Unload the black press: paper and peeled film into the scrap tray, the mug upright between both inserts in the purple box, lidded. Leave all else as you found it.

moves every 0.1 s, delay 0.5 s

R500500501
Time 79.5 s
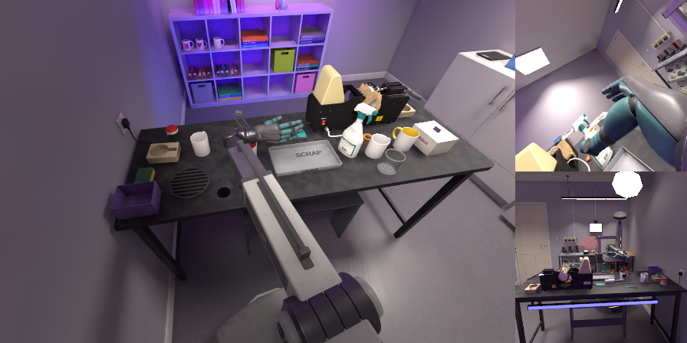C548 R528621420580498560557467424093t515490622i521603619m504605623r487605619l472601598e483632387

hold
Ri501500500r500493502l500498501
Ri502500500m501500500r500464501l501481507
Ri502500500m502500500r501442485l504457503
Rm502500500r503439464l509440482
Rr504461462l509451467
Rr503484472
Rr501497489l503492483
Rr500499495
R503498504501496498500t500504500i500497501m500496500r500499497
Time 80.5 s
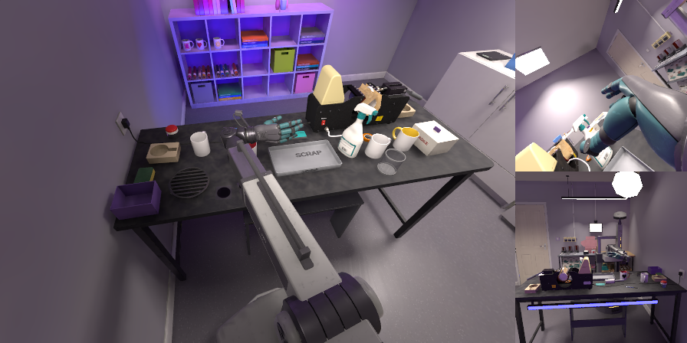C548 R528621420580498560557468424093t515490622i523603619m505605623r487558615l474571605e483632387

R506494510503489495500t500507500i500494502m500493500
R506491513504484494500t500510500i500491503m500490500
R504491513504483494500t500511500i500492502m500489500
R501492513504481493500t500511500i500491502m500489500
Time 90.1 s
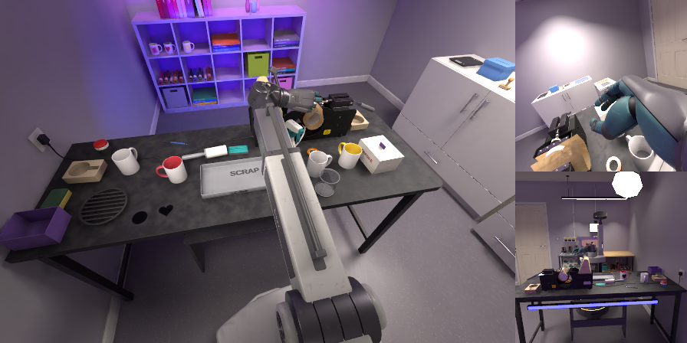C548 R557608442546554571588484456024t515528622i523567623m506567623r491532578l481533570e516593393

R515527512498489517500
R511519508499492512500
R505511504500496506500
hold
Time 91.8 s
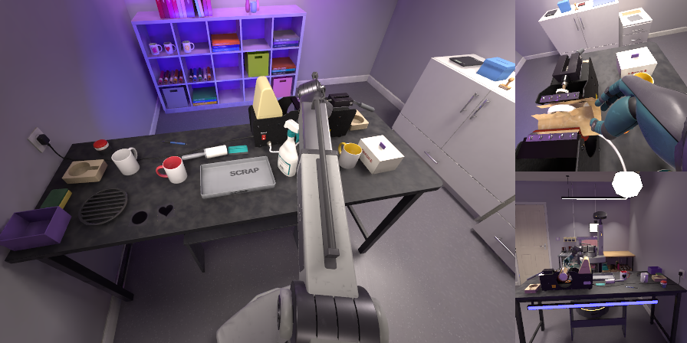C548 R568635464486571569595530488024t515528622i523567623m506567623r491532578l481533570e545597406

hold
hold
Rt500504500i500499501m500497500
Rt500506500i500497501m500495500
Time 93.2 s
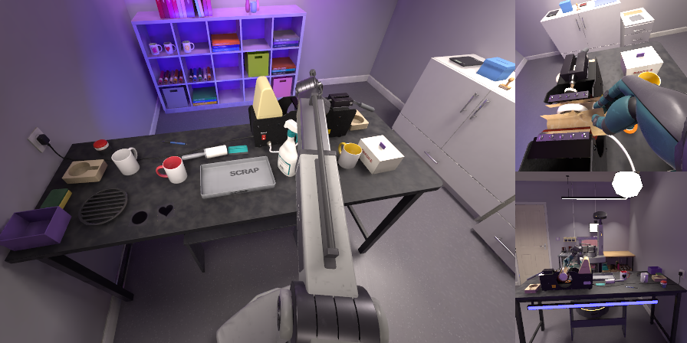C548 R567635468486571569595530488005t516538622i523558622m506558623r491532578l481533570e545597409

Ri500497499
Rt500504498i500496499
Rm499496498
Ri500496499
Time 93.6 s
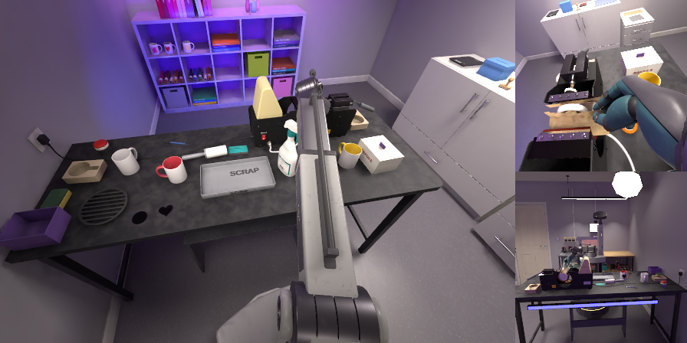C548 R567635468486571569595530488000t515542623i523555621m507553624r491532578l481533570e545597409

R500495501t501512495i499497499m499492496l501500500
R500486501t503527486i497491496m498485492r500499496l501499497
R499478501t506540475i495485493m496478487l502499496
R499475500t507542471i494483491m496476485r500499496
R500472500t507541472r500499496l502500496
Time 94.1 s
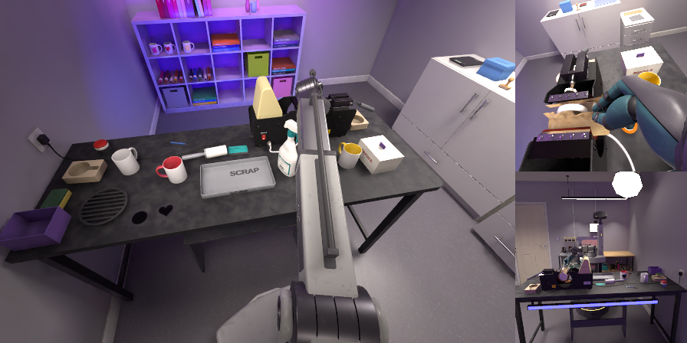C548 R567635468486571569595530488000t515541624i524551620m507552624r491532578l481533570e545597409

R500468500r500499496l501499496
R500465500r500499496l501499496
R500463500r500499496l501499496
R500462501r500499496l501500496
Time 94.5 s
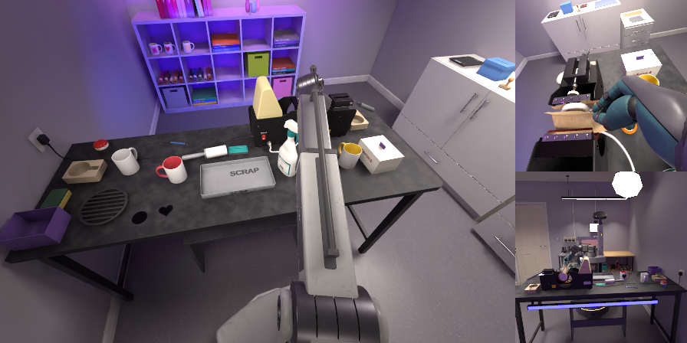C548 R567629468486571569595530488000t515543623i524550620m506550624r491531575l482532567e545590409

R500462501r500499496
R500460500r500499496l500500498
R500456500m497476485r500500496l500500498
R500452500r500500496
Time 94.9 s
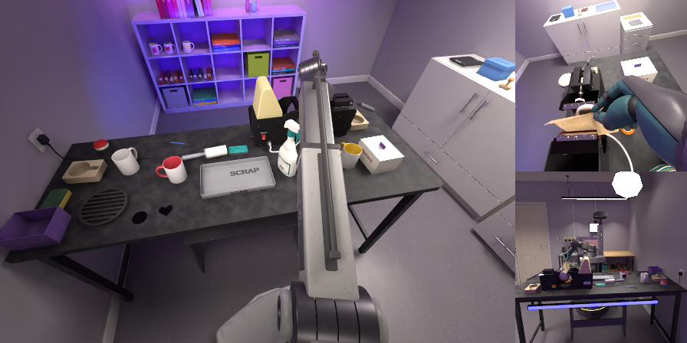C548 R567615468486571569595530488000t515544622i525550620m506551624r492530572l483531562e545578409

R500448501
R500447501t507540473r500500497
R500448501
R500456501
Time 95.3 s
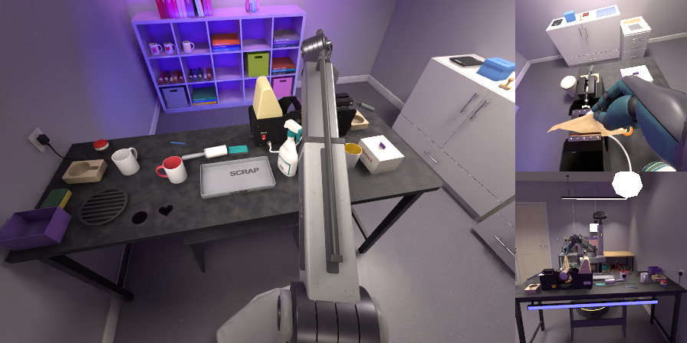C548 R567598468486571569595530488000t515544622i525550620m506551624r492528567l483531558e545563410

R500466501i493483491
R500479501
R500490501
hold
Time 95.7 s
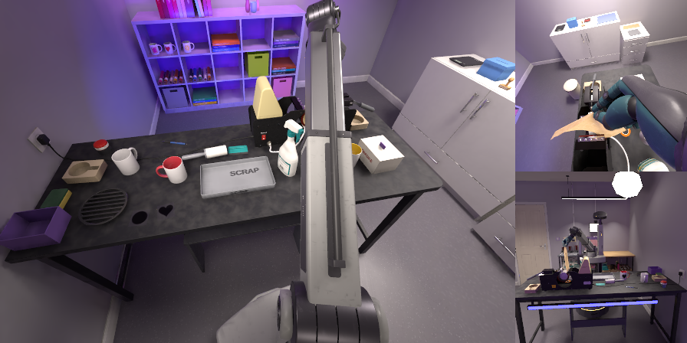C548 R567576468486571569595530488000t515545622i525550620m506551624r492528565l483531556e545543411

hold
hold
hold
hold
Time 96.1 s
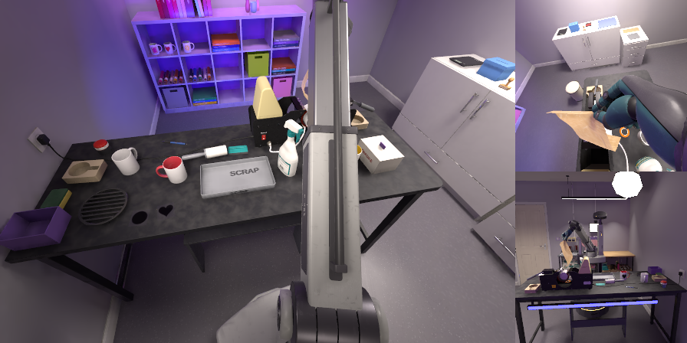C548 R568563468486571569595530488000t515545622i525550620m506551625r492528565l483531556e545533412

hold
hold
hold
hold
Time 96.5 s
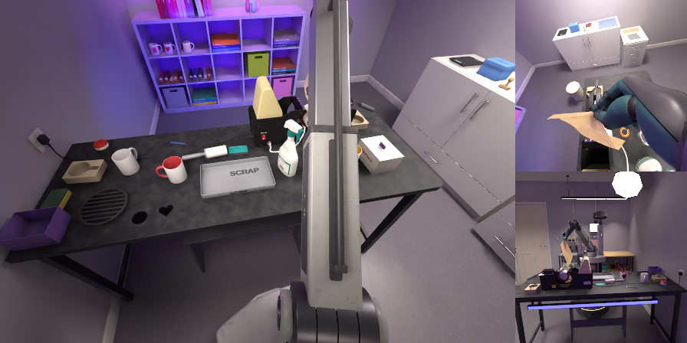C548 R568563468486571569595530488000t515545622i525550620m506551625r492528565l483531556e545534412

hold
hold
hold
hold
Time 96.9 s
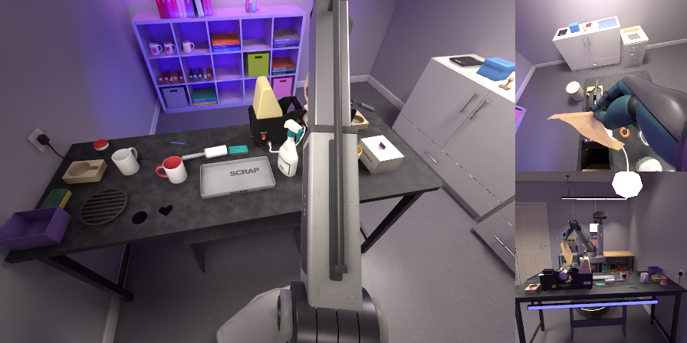C548 R568563468486571569595530488000t515545622i525550620m506551625r492528565l483531556e545534412

hold
hold
hold
R491494491498499496500
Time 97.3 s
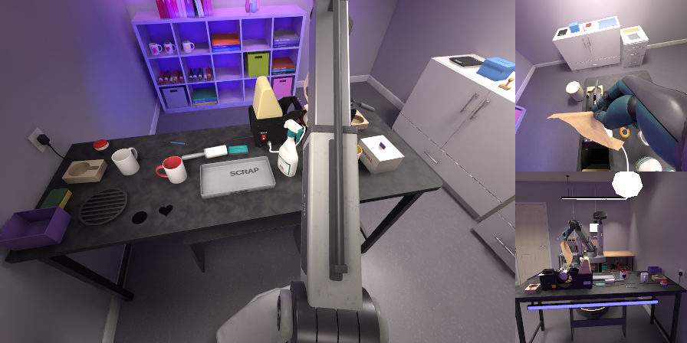C548 R568563468486571569595530488000t515545622i525550620m506551625r492528565l483531556e545534412

R481487480497497491500
R470481470496495487500
R464479464495494486500
R458481462495494487500
R455485463496494489500
R450493467500494493500
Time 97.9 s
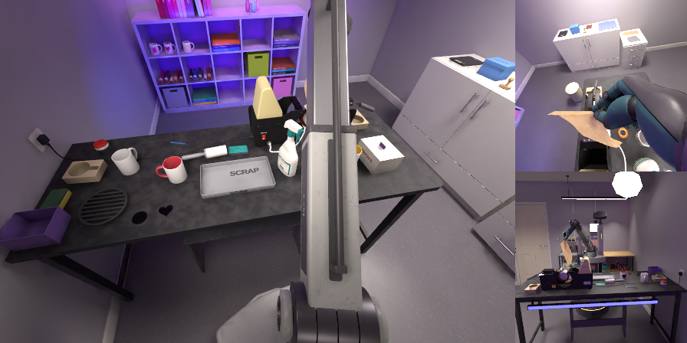C548 R564560464489573567597524490000t515545622i525550620m506551625r492528565l483531556e540532408

R448502471504494498500
R448515475504494501500
R450526478502494502500
R455536482501495502500
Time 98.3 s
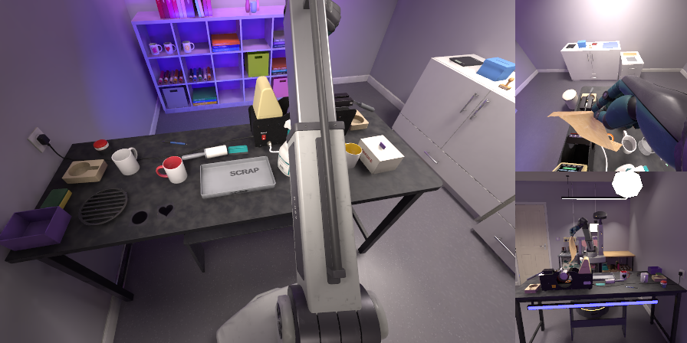C548 R547553448498578562600505498000t515546622i525551620m506551625r492528565l483531556e522528394

R459543484500496501500i493482491
R463547485500496500500
R466550485500496499500
R469550485501497499500
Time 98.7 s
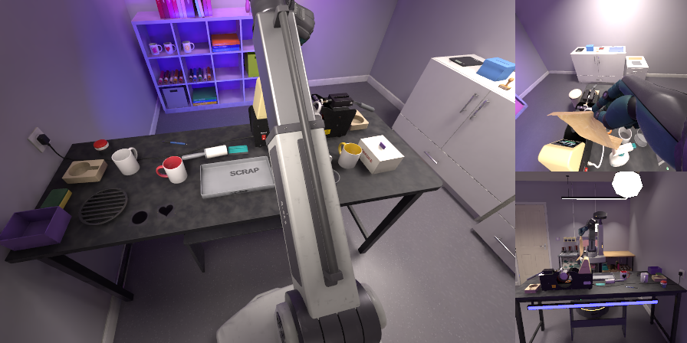C548 R525557436493575566600503506000t515546622i525551620m506551625r492528565l483531556e506536379

R471551485502497499500
R472551485502496499500
R475548486502496500500
R480539488502497500500
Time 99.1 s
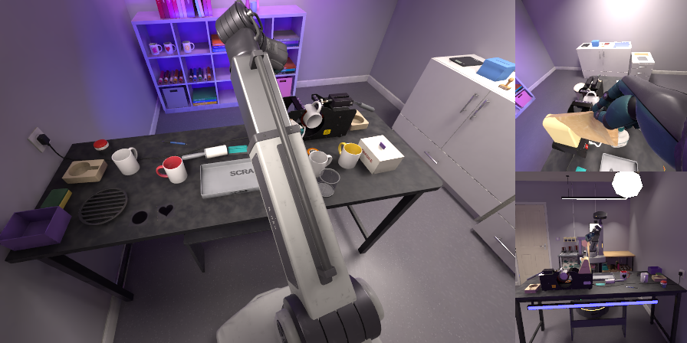C548 R509577429490574566599503512000t515546622i524551620m506551625r492528565l483531556e495554369

R486528492501497500500
R493515496
hold
hold
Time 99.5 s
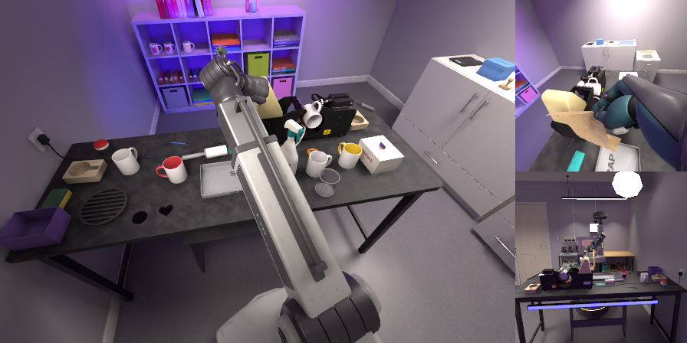C548 R497598422488572569599500516000t515546622i524551620m506551625r492528565l483531556e486574360

hold
hold
hold
hold
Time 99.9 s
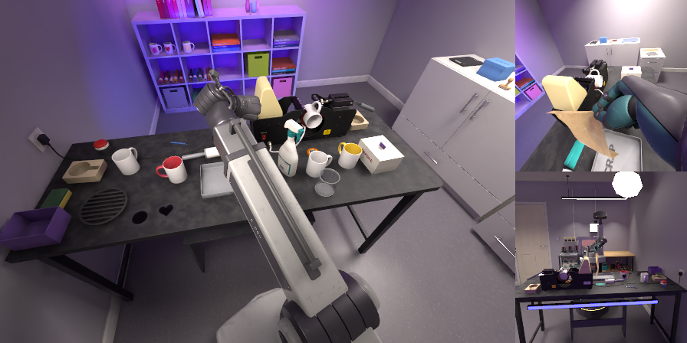C548 R492606420487571569598500519000t515546622i524552620m506551625r492528565l483531556e484581356

R498513502
R495527502
R493537501
R491539499
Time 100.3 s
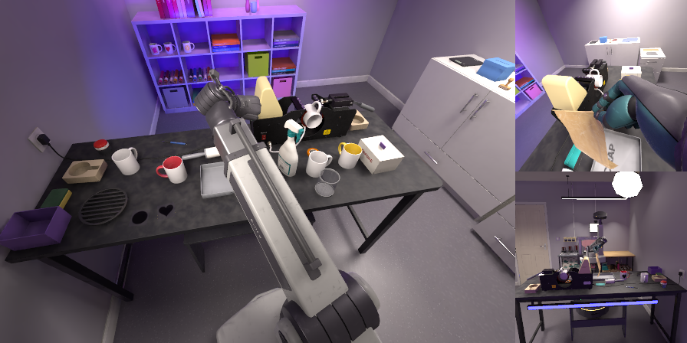C548 R493606420487571569598500519000t515546622i524552620m506551625r492528565l483531556e484581357

R487539495
R483538490
R481536487
R480534485
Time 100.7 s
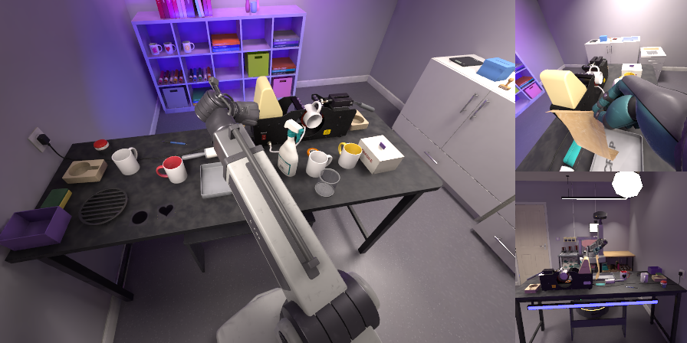C548 R490615420487571569598500519000t515546622i524552620m506551625r492528565l483531556e483589356

R479532484
R478532484
R477531484
R476530483
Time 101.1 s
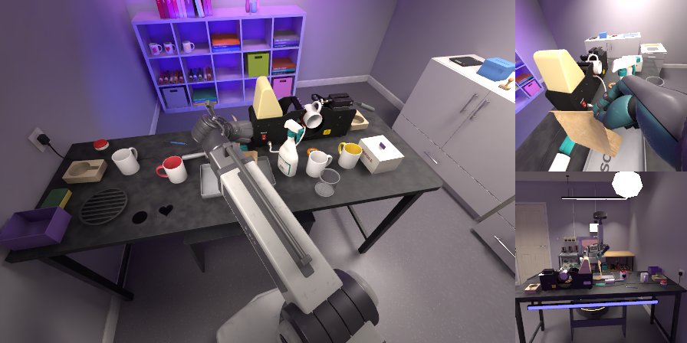C548 R484632416487570570598500519000t515546622i524552620m506551625r492528565l483531556e478602353

R475529483
R474528483
R474528482
R475527483
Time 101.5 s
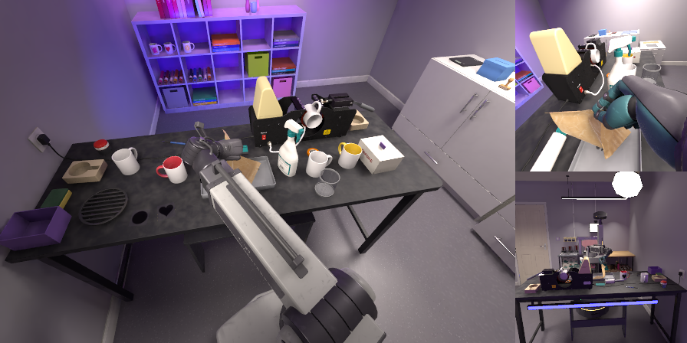C548 R474645408487570570598500519000t515546622i524552620m506551625r492528565l483531556e470614346

R478524485
R483518489
R491510494
hold
